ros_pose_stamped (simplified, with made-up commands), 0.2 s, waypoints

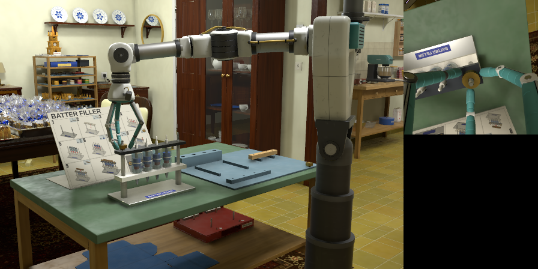R 657 124 192, 0 0 -100, 93 36 1, 36, tips 0 -24 199, 21 12 200, -21 12 200. Base. Camera -200 1322 507, 42 -89 -19, -90 -43 0
pose: {position: {x: 0.6565, y: 0.1243, z: 0.1922}, orientation: {x: 0.564, y: 0.826, z: 0.003, w: 0.000}}
gripper: {position: 0.0357}
thumb: {thumb_x: 0.0000, thumb_y: -0.0243, thumb_z: 0.1993}
index: {index_x: 0.0209, index_y: 0.0121, index_z: 0.1996}
middle: {middle_x: -0.0212, middle_y: 0.0119, middle_z: 0.1995}
base: {forward: 0.0000, left: 0.0000, turn_left: 0.000}

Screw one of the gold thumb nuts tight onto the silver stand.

pose: {position: {x: 0.6566, y: 0.1243, z: 0.1922}, orientation: {x: 0.565, y: 0.825, z: 0.003, w: 0.000}}
gripper: {position: 0.0261}
thumb: {thumb_x: 0.0000, thumb_y: -0.0198, thumb_z: 0.1994}
index: {index_x: 0.0164, index_y: 0.0094, index_z: 0.1997}
middle: {middle_x: -0.0167, middle_y: 0.0100, middle_z: 0.1995}
base: {forward: -0.0001, left: 0.0001, turn_left: 0.000}
